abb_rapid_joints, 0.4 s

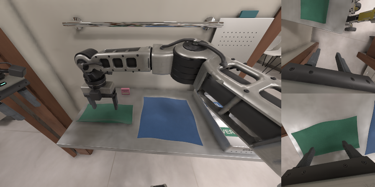R joints 100 -10 -99 65 -77 85 -98, 434 122 61, 0 0 -100, -15 -99 0, 90. L joints 88 77 -71 106 101 -104 -68, 383 364 122, -1 -11 -99, -99 16 0, 51. Torso joints 310. Base. Head -6 39. Camera 125 -9 374, 77 -8 -63, -10 -99 0
T_ROB_R: MoveAbsJ [99.9,-10.4,-98.5,64.8,-76.9,84.9,-97.5], vmax, fine, tool0;
T_ROB_R: g_MoveTo 89.6;
T_ROB_L: MoveAbsJ [87.9,76.8,-71.2,106.0,100.5,-103.6,-67.6], vmax, fine, tool0;
T_ROB_L: g_MoveTo 50.7;
Set_torso [310.0];
Set_base [0.0,0.0,0.0];
Set_head [-5.7,39.0];

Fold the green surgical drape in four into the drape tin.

T_ROB_R: MoveAbsJ [96.6,-11.1,-100.8,64.8,-79.1,81.9,-96.4], vmax, fine, tool0;
Set_head [-5.8,39.0];
